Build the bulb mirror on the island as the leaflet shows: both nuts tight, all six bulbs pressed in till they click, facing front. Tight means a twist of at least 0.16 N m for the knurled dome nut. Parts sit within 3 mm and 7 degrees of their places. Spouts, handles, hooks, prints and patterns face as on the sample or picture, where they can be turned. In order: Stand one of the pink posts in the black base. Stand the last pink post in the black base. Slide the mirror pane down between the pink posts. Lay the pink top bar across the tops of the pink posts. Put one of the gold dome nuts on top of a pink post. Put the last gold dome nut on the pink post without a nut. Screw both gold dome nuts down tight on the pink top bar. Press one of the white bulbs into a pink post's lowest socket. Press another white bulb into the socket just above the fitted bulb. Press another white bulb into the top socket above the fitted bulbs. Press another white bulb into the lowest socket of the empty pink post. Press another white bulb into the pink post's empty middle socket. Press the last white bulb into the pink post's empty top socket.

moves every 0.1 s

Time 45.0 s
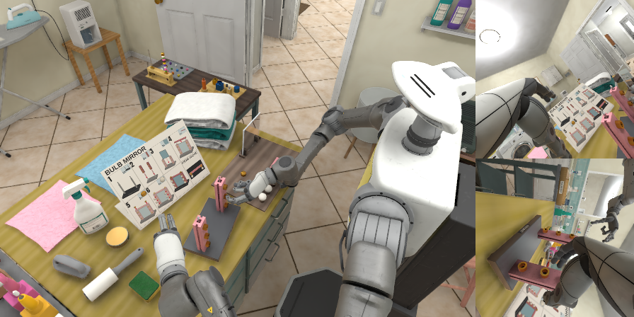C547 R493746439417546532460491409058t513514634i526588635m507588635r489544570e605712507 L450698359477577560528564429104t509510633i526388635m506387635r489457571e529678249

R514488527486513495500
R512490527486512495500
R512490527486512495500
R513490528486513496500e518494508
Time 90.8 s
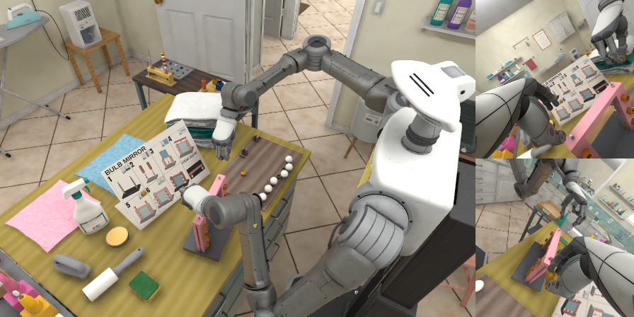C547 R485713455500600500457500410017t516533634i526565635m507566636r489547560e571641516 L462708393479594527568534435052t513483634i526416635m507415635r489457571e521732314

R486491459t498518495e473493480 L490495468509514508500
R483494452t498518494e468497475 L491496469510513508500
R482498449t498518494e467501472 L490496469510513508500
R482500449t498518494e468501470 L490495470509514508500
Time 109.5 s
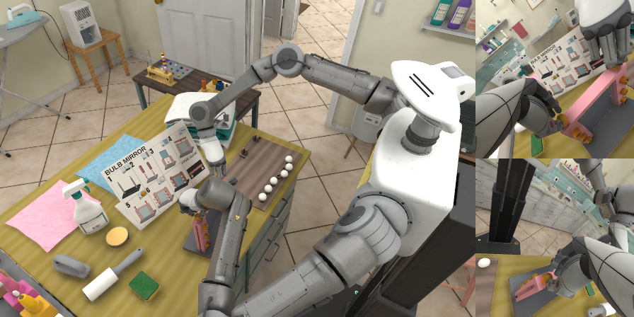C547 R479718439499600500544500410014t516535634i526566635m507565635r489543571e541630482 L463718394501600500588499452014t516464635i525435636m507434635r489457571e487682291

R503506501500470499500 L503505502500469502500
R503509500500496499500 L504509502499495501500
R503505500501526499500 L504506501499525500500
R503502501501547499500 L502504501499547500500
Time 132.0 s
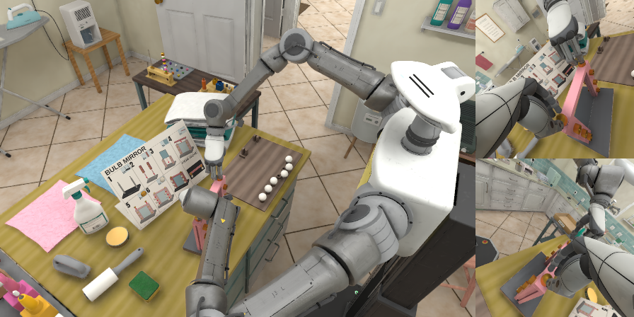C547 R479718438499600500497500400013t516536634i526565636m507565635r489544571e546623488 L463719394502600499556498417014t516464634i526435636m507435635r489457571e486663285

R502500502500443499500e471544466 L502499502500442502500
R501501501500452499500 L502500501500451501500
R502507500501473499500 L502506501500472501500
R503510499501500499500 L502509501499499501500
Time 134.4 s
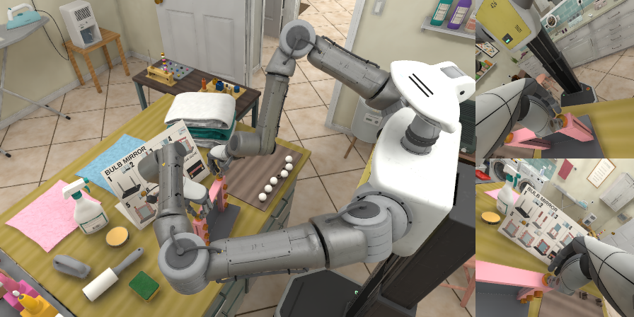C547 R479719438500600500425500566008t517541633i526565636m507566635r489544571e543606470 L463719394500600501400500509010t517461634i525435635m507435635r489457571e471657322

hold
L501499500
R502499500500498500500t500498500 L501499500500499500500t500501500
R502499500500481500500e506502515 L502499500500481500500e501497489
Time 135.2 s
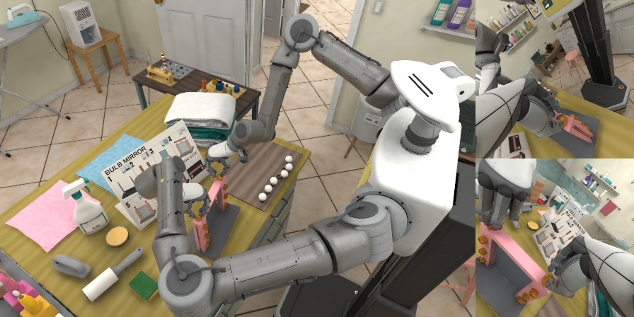C547 R479719438500600501400500503014t516535634i526565636m507566635r489544571e550608486 L463719394499600499418499443014t516465635i526435636m507434636r489457571e475654305

R502500502499443500500 L501499499501443500500
R502500502499447500500 L500499499501447500500
R502499502499452500500 L501500500502452501500
R501499501499455500500 L502499501502455501500
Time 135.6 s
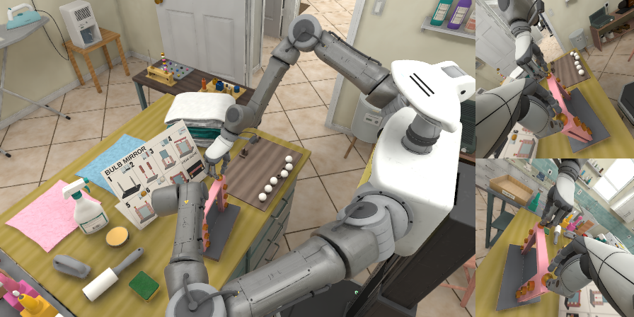C547 R479719438499600501426500433014t516535634i526565636m507566635r489544571e553613493 L462719394500600498481498402014t516465635i526435636m507434636r489457571e482648289

R501499501499455499500e494510496 L504499501501456500500e511523482
R502500501499454499500 L504499501501455500500e509541488
R501500500499451499500e478532484 L503499501501451501500
R501500500500446499500e476542481 L502499501501447502500
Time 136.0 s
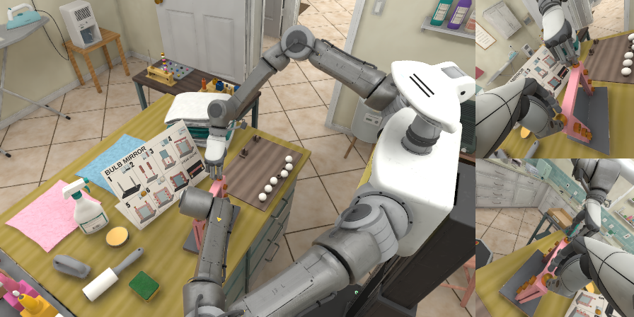C547 R479719438499600500485500401014t516535634i526565636m507566635r489544571e547620489 L463719394501600499546498411014t516465635i526435636m507434636r489457571e485660284

R501499502500444499500 L501498502501443502500
R502500502500444499500e470543462 L501499502501443501500
R502503500500459499500e478538469 L501502501500459501500
R503510500 L502508501499482502500
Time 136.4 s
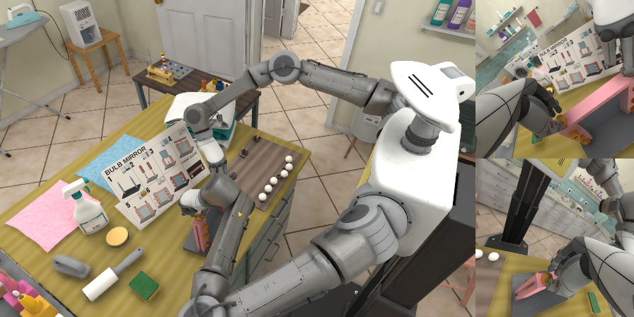C547 R479719439499600499556500417014t516535634i526565636m507566635r489544571e538635478 L463720394501600501594499465014t516465635i526435636m507434636r489457571e482673295

R503509500501512499500 L503508501499512502500
R503504500501538499500 L504505500499538501500
R502502500500553500500 L502502500500553500500
R502501501499557500500t500503500 L501502500500557499500t500498500
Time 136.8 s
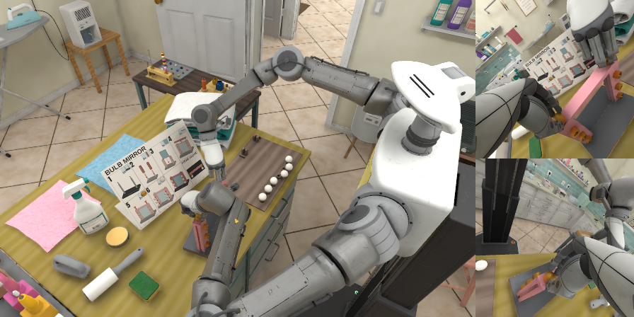C547 R479722438500600501517501401017t516532635i526566636m507566635r489544571e543633487 L463722394500600499571499430017t516466635i526433636m507433635r489457571e485668288

R502500501499555501500t501504500e526477530 L501501500501555500500i499502499
R502500501499551501500t501505499 L502501500501550500500t501497499m500501500
R502500500499547501500t501506499m500499500 L501500499501547499500t501496499
R502500500500546501500t501507499 L501500500501546499500t501495499i499503499
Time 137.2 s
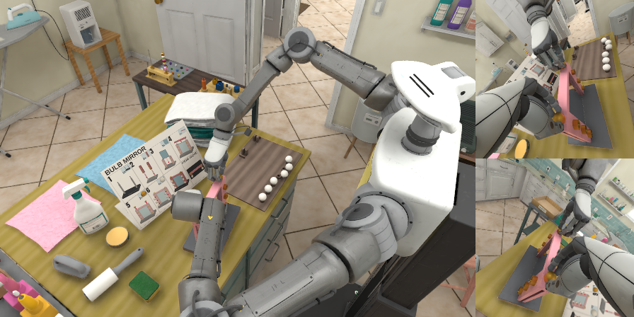C547 R479722439501600500446500416018t515532635i526566636m507567635r489544571e552622496 L463722394499600499505499400018t516467635i526432636m506434635r489457571e484653286

R501499499500546501500 L501500500500545500500t501495499i499504499
R501499499500550501500t501508498i499498499m500498500 L502499500500549500500i499505499m501501500
R501499498500554500500t502509498 L503499500500554499500t501494499i499506499
R501499499500557501500m500498500e483481463 L503499500500557499500t501494498i500507498
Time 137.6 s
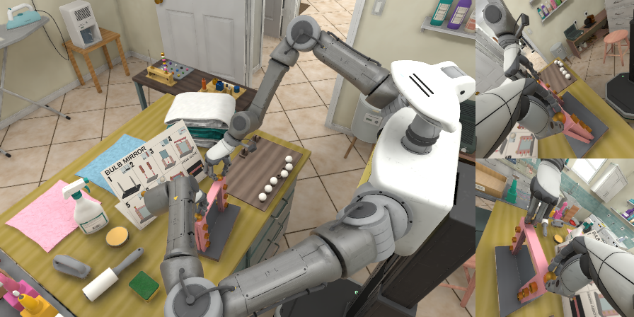C547 R479722439501600499404501472018t515532635i525566635m507567636r489544571e551609486 L463722394499600501438500421018t516467635i525432636m507434635r489457571e478654297

R501500499501558501500t502510497e483501475 L503499500499558499500t501493498
R502501501502558500500t502511497e481513478 L502500501499558500500i500506498
R503501502502557499500t502511497i501500500m500499499 L501501502499557501500t501493498m500502499e488501556
R503497500502541499500 L501496502498541501500t501492498
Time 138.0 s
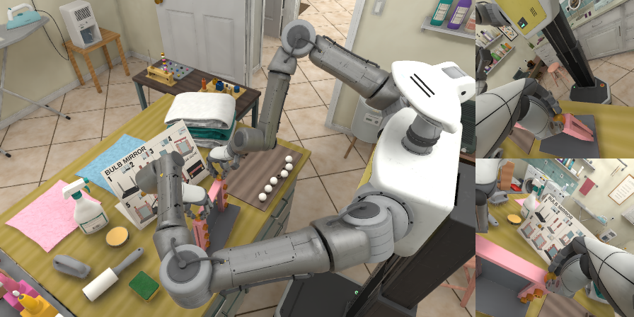C547 R479721439500600499415501552016t516534634i525565635m507566636r489544571e544610476 L463721394500600502400500493015t516466634i526436635m507434635r489457571e472657318

R502491499502519500500t502510498i500501501 L501491501498518501500i499502500m500502500
R501490500t502509498m500497499 L502491500
Rm500499499 Li499500500
Rt499496501m500501500 L503497500499500500500t499503501i500497501m499500500
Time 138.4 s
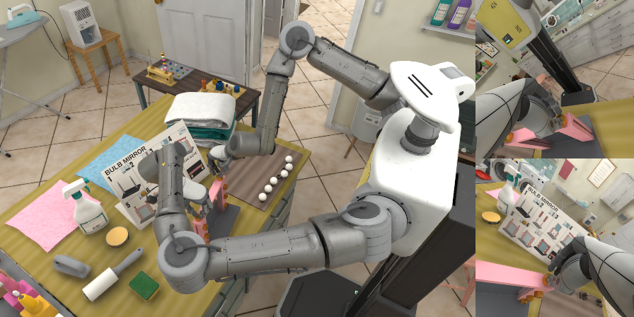C547 R479719438500600500425500566006t518544632i525566636m507564635r489544571e543607471 L463719394500600501400500509006t517459633i525438635m507436635r489457571e471655322

Rt499493502 Lt499505502m500499500
Rt499493502
Lm500499500
R502499500500494500500t499496500i500501499m500502500 L501499500500494500500t500502500i501498500m500498500
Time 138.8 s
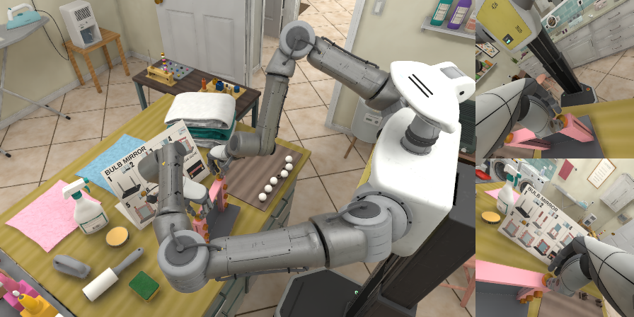C547 R479719439500600500425500566013t516536634i525566636m507566635r489544571e543608471 L463719394500600500400500509013t516464635i525435636m507435635r489457571e471655322

R502499500500474500500t499494500i500505500m500505501 L502499500500474501500t499505500i501494500m500495500
R502499501499455500500t499492500i500508500m500508501e518507541 L502499500500455501500t499508500i500491500m500492500e506495465
R503499502499446500500m500506500 L502499500500446500500t499507500m500493500
R504500502499451501500t499496500e520512539 L502499500501451499500
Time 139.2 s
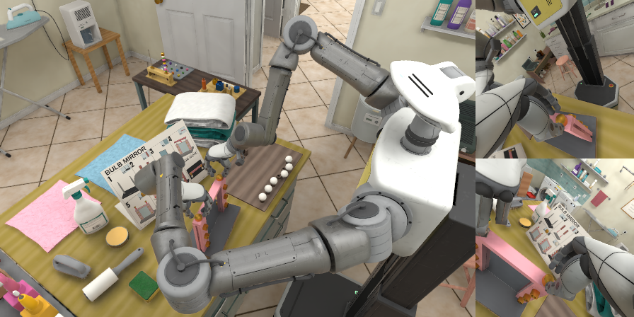C547 R479719438501600501401501517028t515529634i525573636m507573636r489544571e549609484 L463719394499600499410499456028t515471635i525427636m507427635r489457571e474653309

R504505502499471501500e510513522 L501504500501471499500
R502508500e502514511 L500508499501490500500
R501509500499498500500e498513505 L500510499500498500500
R501507501 L501507500
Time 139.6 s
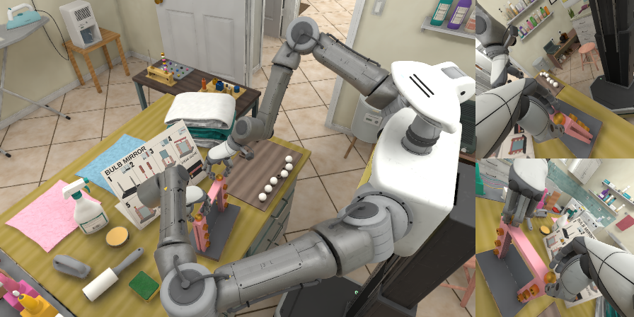C547 R479722438500600501400500491031t515527634i525574636m507574635r489544571e551613490 L463722394500600500424500435031t515473634i525426636m507426635r489457571e476653303

R502503501499500500500
hold
hold
hold
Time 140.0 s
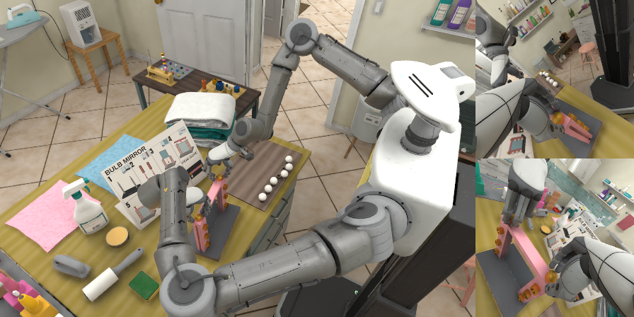C547 R479723438500600500400500491031t515527634i525574636m507574635r489544571e551614491 L463723394500600500424500434031t515473634i525426636m507426635r489457571e476654303

R501500500t501504500i500497500m500498500 L501500500t501496500i500503500m500502500
R501501500t501507500i500494500m500495500 L502501500501500500500t501493500i500506500m500505500
Ri500494500m500495500 Lm500505500
Rt501505500i500494500m500495500 Lt501495500i500506500m500505500
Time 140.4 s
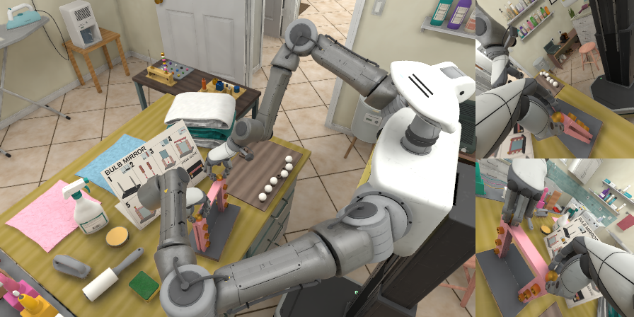C547 R479723438500600500400500491022t515531635i525569636m507570635r489544571e551615491 L463723394500600500424500434021t515468635i525431636m507430635r489457571e476654302

Rt500501500i500498500m500498500 Lt500500499m500505500
Rt501510497i499495498m500496498r500500499 Lt501490497i500504498m500504498r500500499
R502500500t502520493i499491496m500492496r500500497 L502500500t502479493i499508497m499507496r500500497
R502501500t503526490i498488495m499488494 L501501500500503500500t503472490i498511496m499510495r500500497
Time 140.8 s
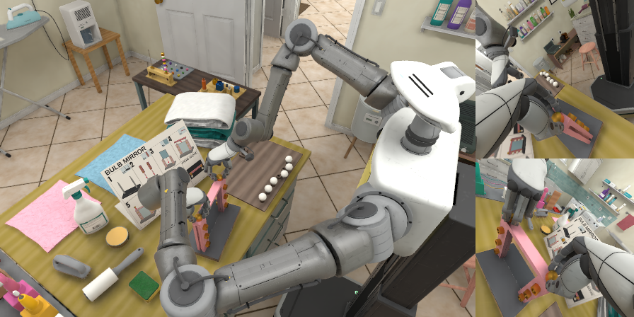C547 R479723438500600500400500491018t516533634i526567635m507568635r489544570e551615491 L463723394500600500424500435018t516467634i526434635m507432635r489456570e476654302

Rt502525491m499489495r500500497 L502500500500522501500t503474491r500500497
Rt502525491r500500497 L502500501500543501500t502475491r500500497e488507544
Rt502524491i498488496r500500497 L502500502499554500500t502475491r500500497
R501500501500503500500t502525491r500500497 L502499502499552500500t502475491r500500497
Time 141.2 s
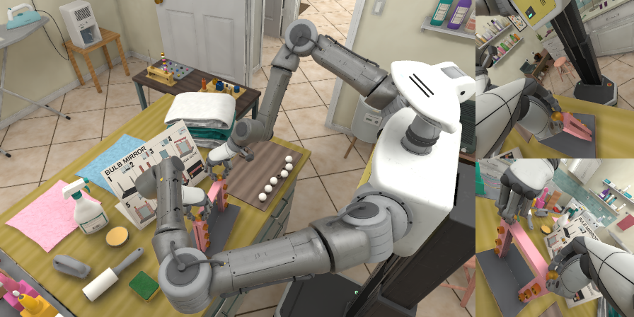C547 R479723438500600500400500491016t516534634i526566635m506567634r489544566e551615491 L463723394500600501402500479016t516465634i525433635m506433635r489456566e473656315

R501499500500522500500t502525491r500501497 L503499501499534500500t502475491r500499497
R501499499500543500500t502525491m500490496r500501497e480496468 Lt502476491i498512496r500499497
R501499499501554500500t502525491r500501497 Lt502475491r500499497
R502499499502553500500t502525491r500501498e476498456 Lt502475491m501507497r500499498
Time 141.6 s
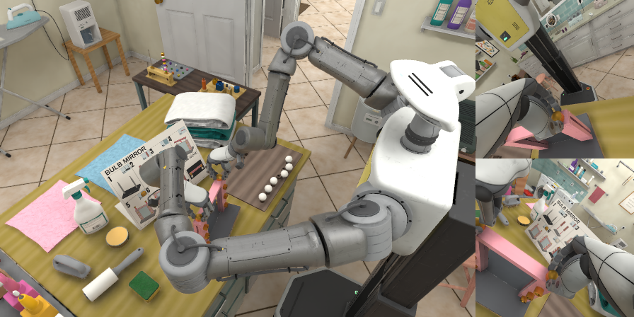C547 R479723438500600499409501541016t516534634i526566635m506567634r489545562e545614481 L463724394500600501400500509016t516465634i525433635m506434634r489455562e471658322

R503499499502534500500t502525491 Lt502475491
R503499500501514500500t502525491r500501499 Lt501475491r500498499
Rt502525491i498490497m500489496 Lt501476491
Rt502525491 Lt501476491
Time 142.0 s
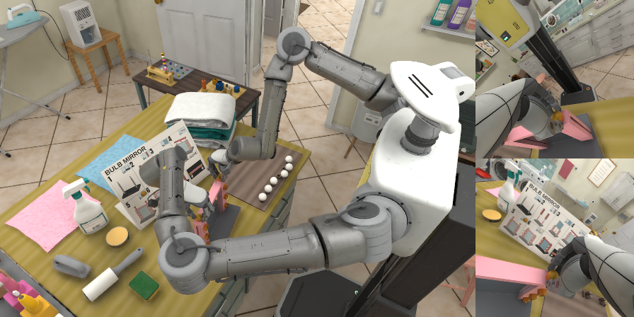C547 R479723438500600500425500566016t516534634i526565635m507568635r489546560e541613474 L463724394500600500400500509016t516465634i525433635m506434634r489453560e471658322

Rt501519494i498492498m499491497 Lt501481494i499510497m500506498
R501499501t500506498i499497499m499497499 L501498499t500494498i500503499m500502499
R501498501t500499500i500500499m499500500 L501497499t500501500i500499500m500499500
R501497501i500501500m500501500 L502497500500501501500
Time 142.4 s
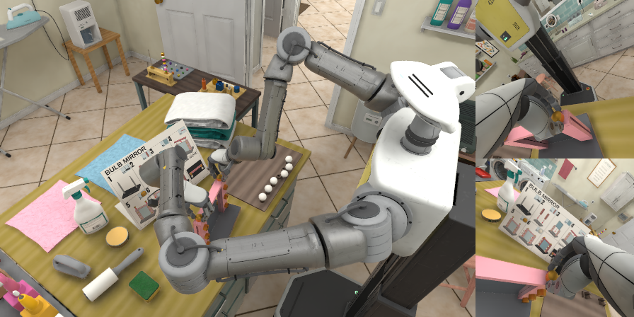C547 R479723438500600500425500566019t515532634i527566635m506568635r489546560e541613474 L463723394500600500400500509019t516467634i526431636m506432635r489453560e471658322

R502497501i500501500m500501500 L502496500i499499500
R502497501t500501500i500501500m500502500 L502497499t500500499m500499500
R503498501500497500500t500499500i500503500m500503500 L503498499500497500500t500502500i500497500m500497500
R502498501500480500500t499495499i499507500m500505500r500499503e508500515 L503499499500480500500t499506500i500495500m500494500r500502503e503497488
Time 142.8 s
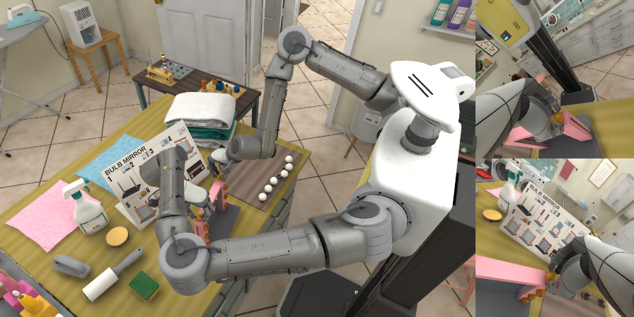C547 R479723438500600500422500562023t515530635i527569635m506571635r489546560e542613474 L463723394500600500400500505024t515469634i525429636m506430635r489453560e471657322

R502499501500462500500t499495499r500498506 L502499500500462500500t499506500m500494500r500501505
R502499501500453500500t500497499r500497507e520505538 L502498500500453500500t499504500i500498500m500497500r500501506
R503500501499454500500t500499500r500499506 L502498500501454500500t500501500r500501506
R503499502499470501500r500500505e513506523 L501498500501470500500t500499500r500501505
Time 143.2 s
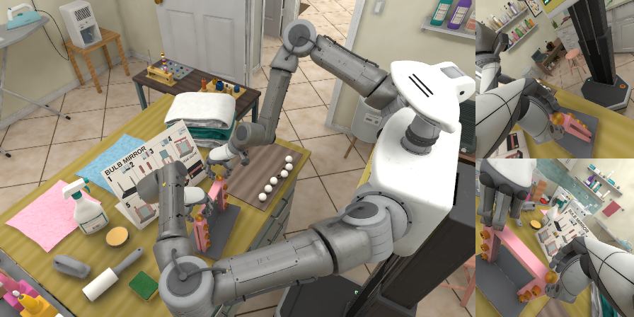C547 R479723438500600501400500505032t515526634i526574635m506574635r489543569e549614487 L463723394499600499416499445033t515474634i525426636m506425635r489455568e474655307

R503500502499488501500 Lr500502504
Rt500501500r500500502 L501500500501498500500m501500500
L501500500
hold
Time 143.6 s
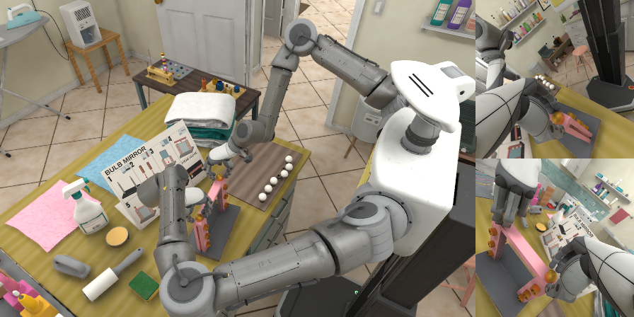C547 R479723439500600500400500500031t515527634i526574635m506574635r489544571e550614490 L463723394500600500419500442032t515473634i525426636m507425635r489457571e475654304

R502498500
hold
hold
L503499500
